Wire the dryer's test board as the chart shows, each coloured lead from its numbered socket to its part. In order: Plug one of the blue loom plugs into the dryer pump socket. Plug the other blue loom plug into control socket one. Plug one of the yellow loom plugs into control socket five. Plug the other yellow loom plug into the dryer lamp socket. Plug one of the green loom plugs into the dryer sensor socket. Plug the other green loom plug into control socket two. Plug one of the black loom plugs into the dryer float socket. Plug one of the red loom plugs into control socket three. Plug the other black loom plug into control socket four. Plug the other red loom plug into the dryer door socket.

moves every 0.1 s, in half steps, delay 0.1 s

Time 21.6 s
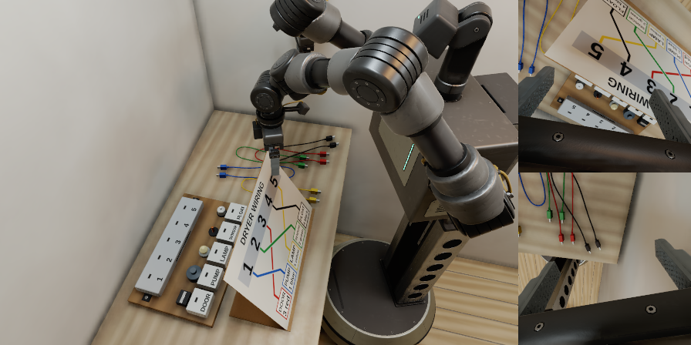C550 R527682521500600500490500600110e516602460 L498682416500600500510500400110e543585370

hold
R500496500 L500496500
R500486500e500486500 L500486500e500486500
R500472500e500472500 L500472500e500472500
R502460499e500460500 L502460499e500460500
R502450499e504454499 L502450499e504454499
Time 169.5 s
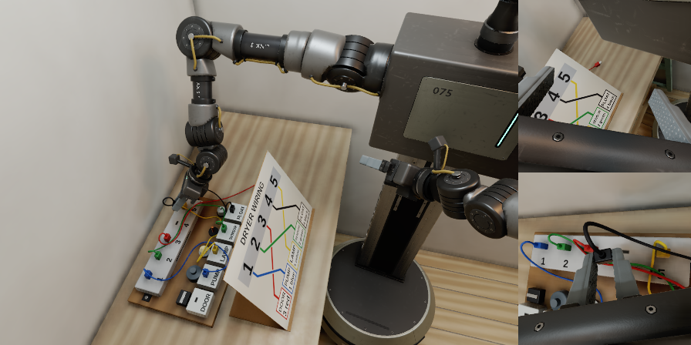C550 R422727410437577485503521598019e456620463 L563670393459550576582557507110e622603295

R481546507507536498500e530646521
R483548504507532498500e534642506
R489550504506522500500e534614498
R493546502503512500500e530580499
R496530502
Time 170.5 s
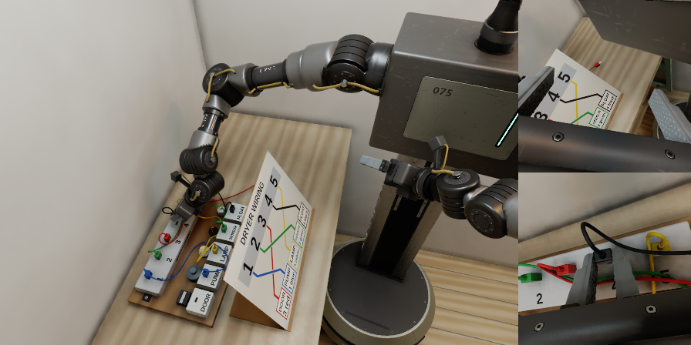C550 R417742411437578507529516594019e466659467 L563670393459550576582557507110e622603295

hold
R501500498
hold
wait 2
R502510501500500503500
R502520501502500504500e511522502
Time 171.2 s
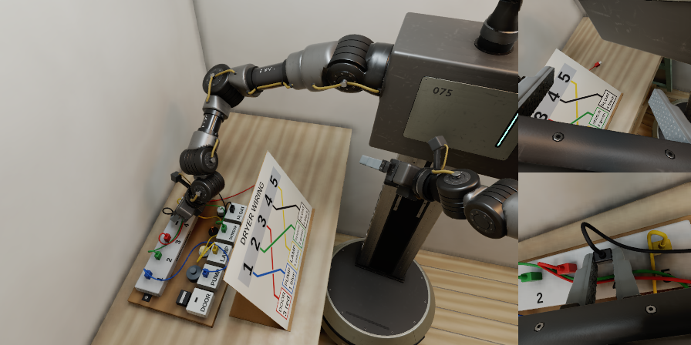C550 R417742411437578506529516594019e466660467 L563670393459550576582557507110e622603295

R502524501e514526502
R502518501e513520503
R499510502e509512505
R497504503e508508507
R499504504e508508507
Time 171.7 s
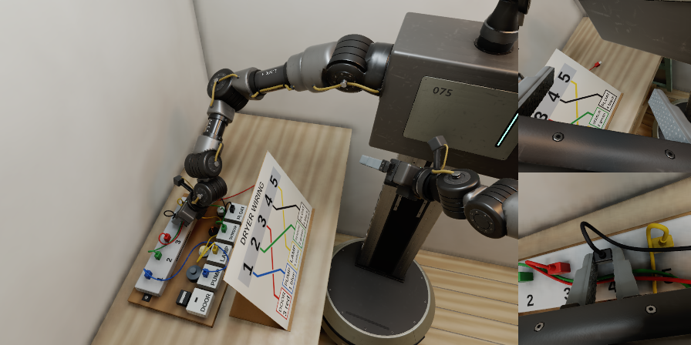C550 R418747411436576507529516594019e469664468 L563670393459550576582557507110e622603295

R500506506e510512504
R502506504507502498500e511522499
R502506504513500498500e515534489
R499506502518500494500
R498506499521500494500
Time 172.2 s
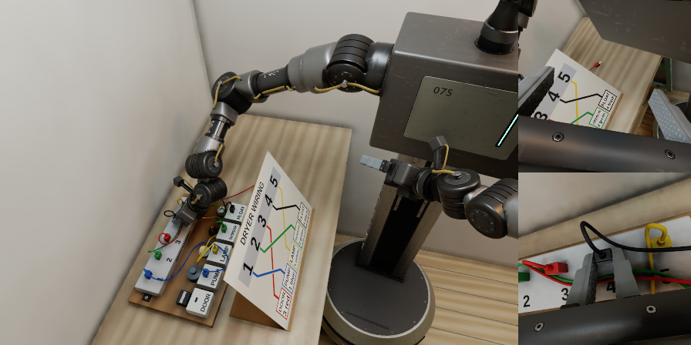C550 R418747411436576510529512595019e471669468 L563670393459550576582557507110e622603295

R498508499518500494500
R498510499
R498508499
R500504500501500498500
R499504502
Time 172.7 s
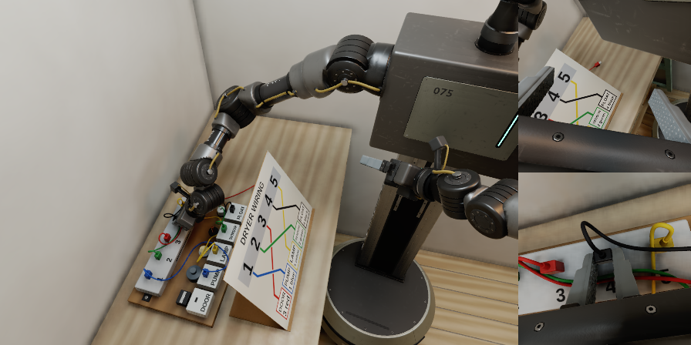C550 R418748411439577518529500596019e473675462 L563670393459550576582557507110e622603295

hold
R499506502
R499512502
R500518500
R499522502
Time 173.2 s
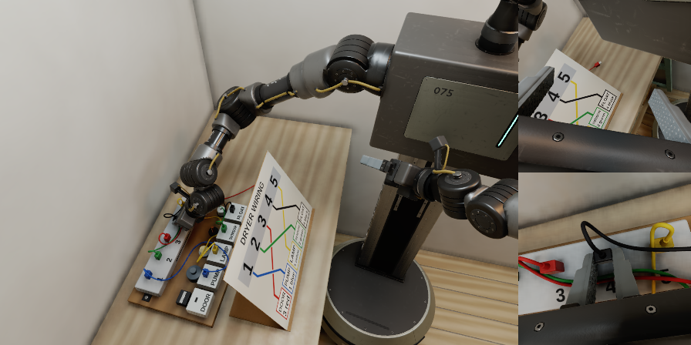C550 R418748411439577519529500596019e473676461 L563670393459550576582557507110e622603295

R499526502
R499526502
hold
R500512500
R500504500
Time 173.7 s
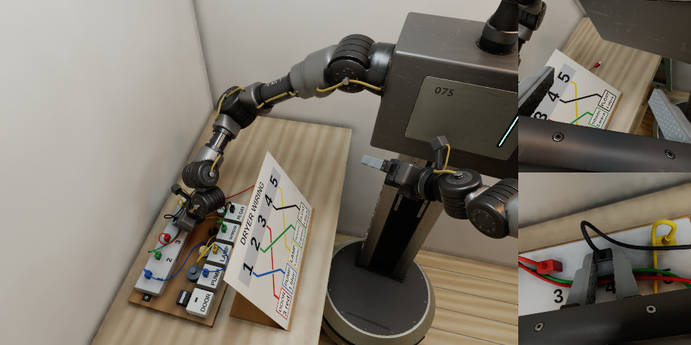C550 R417749411438576519530500596019e473676461 L563670393459550576582557507110e622603295

R500500500
R500496500
hold
R502494501
hold
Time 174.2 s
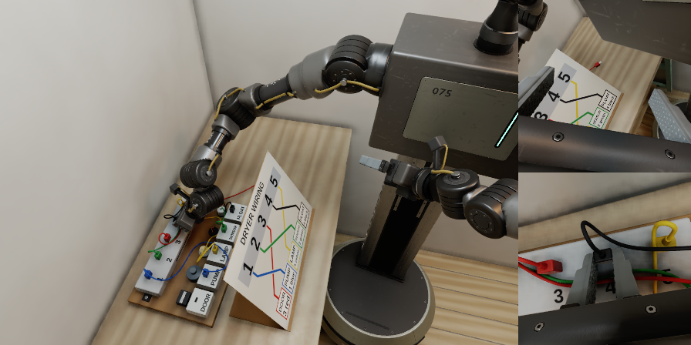C550 R417749411440577519529500596019e473676461 L563670393459550576582557507110e622603295

hold
R500494500500500503510
R500494500500500503509
hold
hold
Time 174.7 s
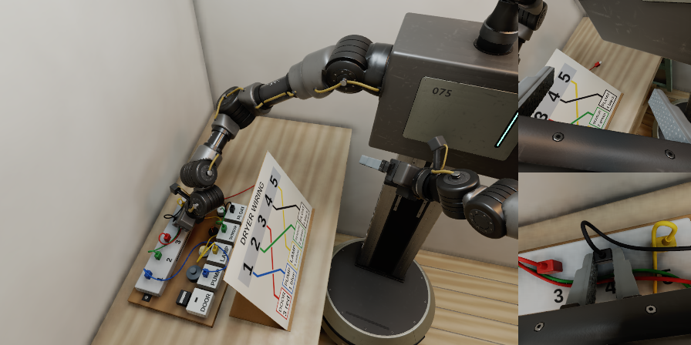C550 R417749411439577518529500596019e473676462 L563670393459550576582557507110e622603295

R506498500500500500509
R511478496500500497500e517522499
R514456493498500496500e538550496
R511442499497494495500e545556497
R508442507495488493500e534536503
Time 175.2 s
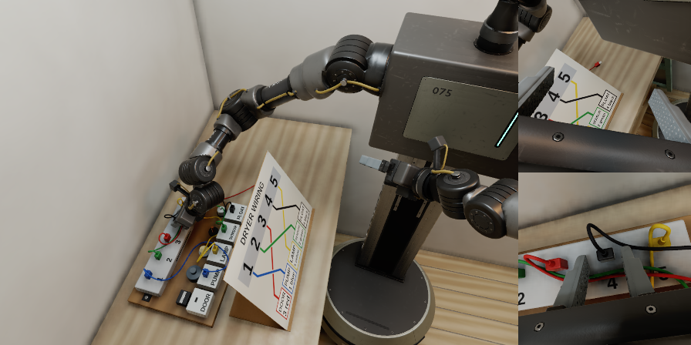C550 R418745410440578518529500596037e477680461 L563670393459550576582557507110e622603295

R497450516492480493500e507486538
R487462518490472494505
R482466521488468492500
R481466518487466491500
R483464517488466490500
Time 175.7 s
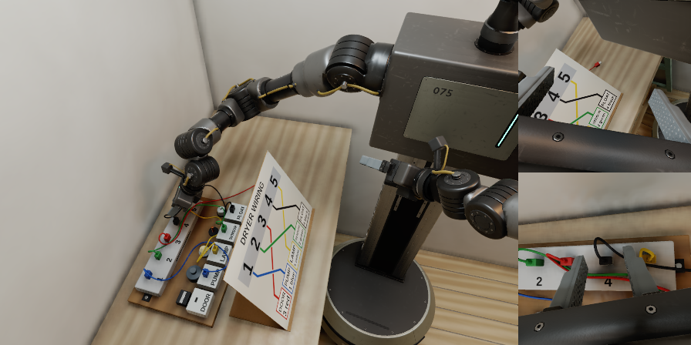C550 R417732413443582500510507599042e479676473 L563670393459550576582557507110e622603295

R487466515488466490500
R488470514491472492500
R491480511492480493500
R495488506495490496500
hold
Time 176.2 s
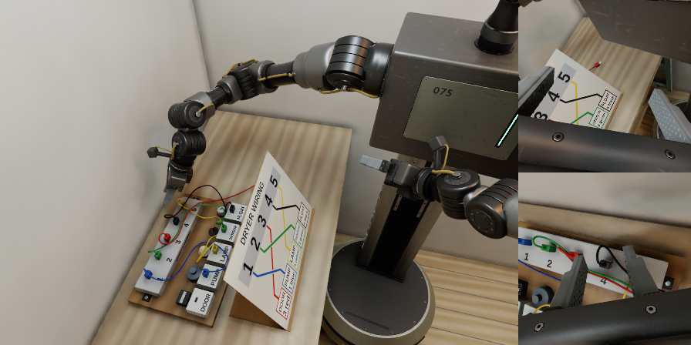C550 R414724417453586478485516597042e481667484 L563670393459550576582557507110e622603295

R500500500
hold
B501500500
B510500500
B525500500
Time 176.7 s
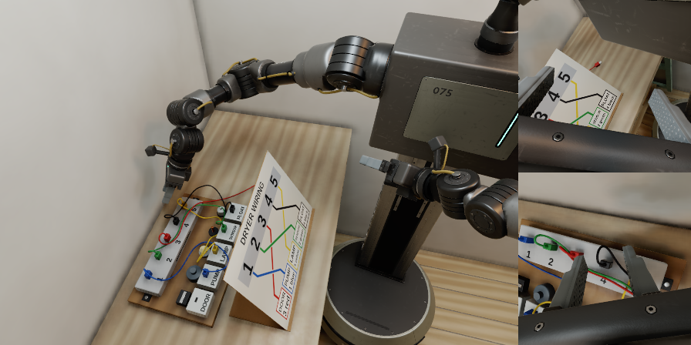C550 R414724417454586477483517597042e481667484 L563670393459550576582557507110e622603295

B539500502
B548500504
B548500504
B540500504
B525500503
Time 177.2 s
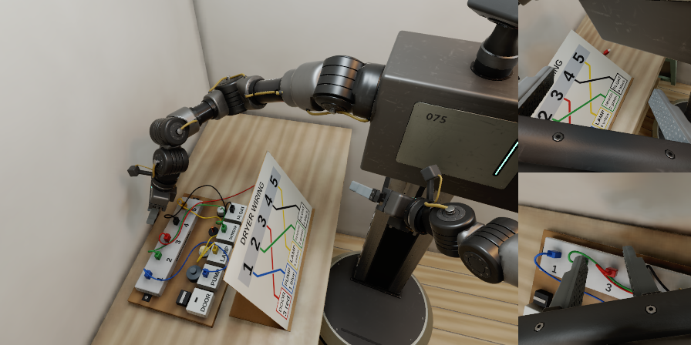C550 R404724397454586477484517597042e473667467 L553670371459550577582557507110e613603277

hold
hold
hold
hold
hold
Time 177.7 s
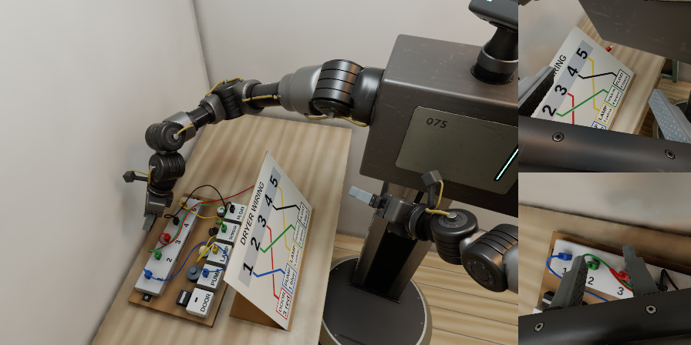C550 R403723394454586476483517597042e470667460 L553669370458550576582557507110e612603271

hold
hold
hold
hold
hold
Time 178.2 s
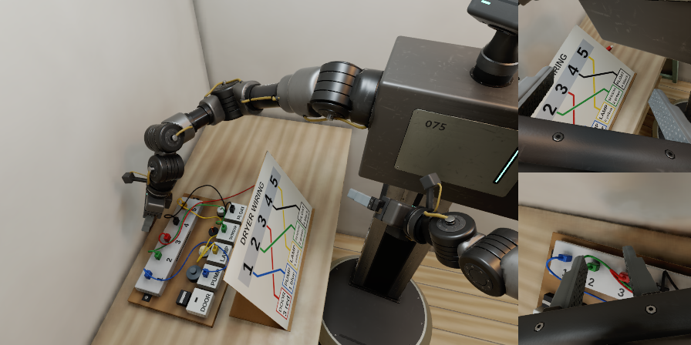C550 R403724394454586477483517597042e470667460 L552670369459550576582557507110e611603271

R519486482506494490500e469468487
R540472463511488478500e438432468
R559454448519482469500e414402444
R571448445524480463500
R564454463525482468500
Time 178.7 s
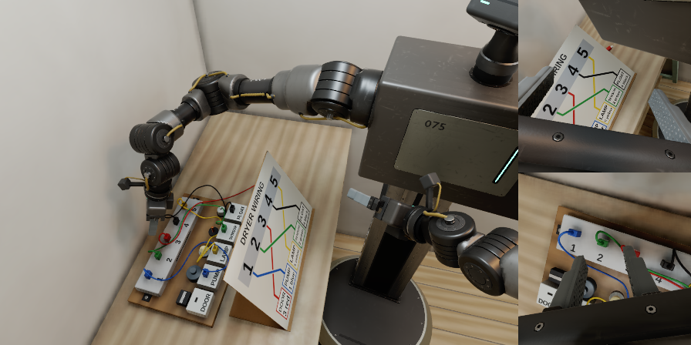C550 R410719387467592480478513597042e460656455 L552670369459550576582557507110e611603271

R550466482520484477500
R543476490517484480500
R539478489514484481500
R547480507517478480500e477344451
R566484536522468477500e490364457
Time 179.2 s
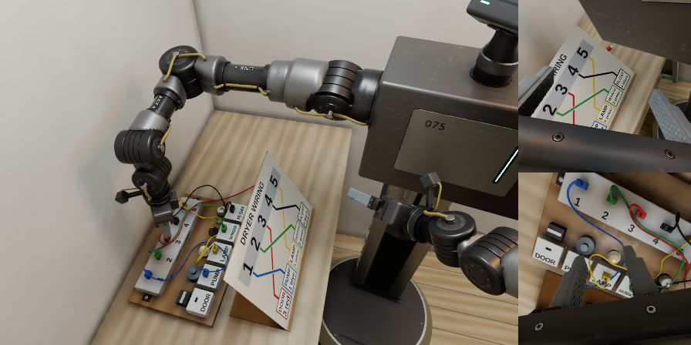C550 R424710380491599495463502593042e446629441 L552670369459550576582557507110e612603271

R577494564525462477500e501408477
R571508586521462481500e509442502
R558520601515466486500e514452517
R549528606510470488500e515452516
R550534607512474489500
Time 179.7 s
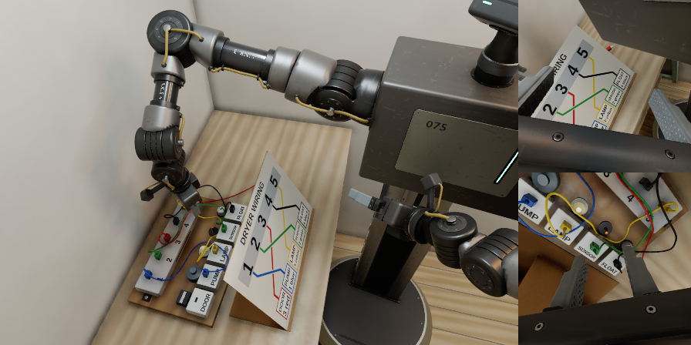C550 R441712400505599512436494576042e447605437 L552670369459550576582557507110e612603271

R553536601513480488500
R554538597515484486500
R557542597516490485500
R561546595519496482500
R563548592520502480500
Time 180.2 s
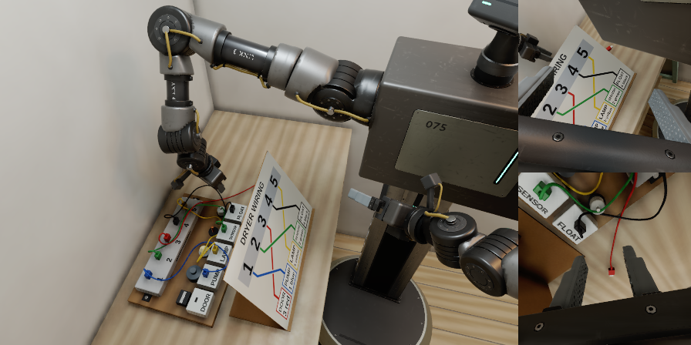C550 R455722426514596526424494565042e448601439 L552670369459550576582557507110e612603271

R567550587522508477538
R571552583525516474500
R574554577525520471500
R575554575523524470500
R575554573523526467500
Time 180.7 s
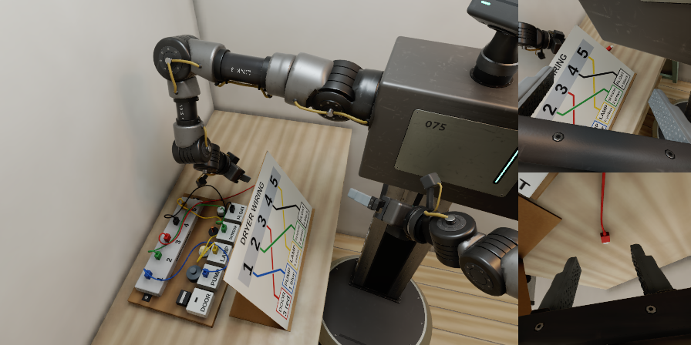C550 R473736447539582541431497573066e446619441 L552670369459550576582557507110e612603271

R574552570523526467500
R568548559518524470500
R553536546514518478500
R536524531510512485500
hold
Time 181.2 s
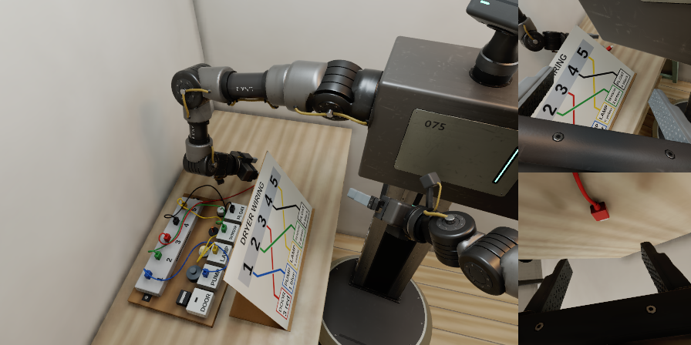C550 R490748463567562541447500585080e451643446 L552670369459550576582557507110e612603271

R506502502
R500500500500500500500
R500500500
hold
R499508502500494500462
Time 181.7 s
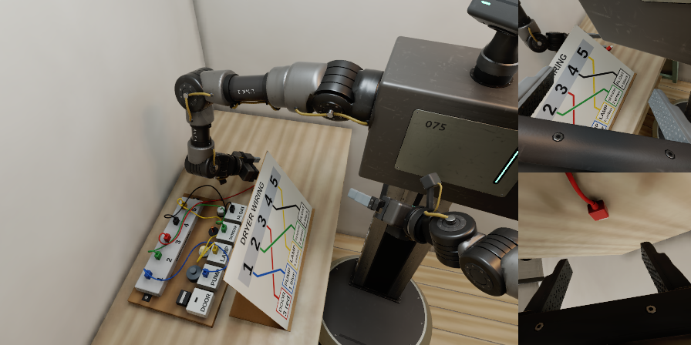C550 R491749464569560541449500586080e452646447 L552670369459550576582557507110e612603271

R500526503500486500500
R505542504500482500500
R506552505500484500500
R506552505500488500500
R505546504
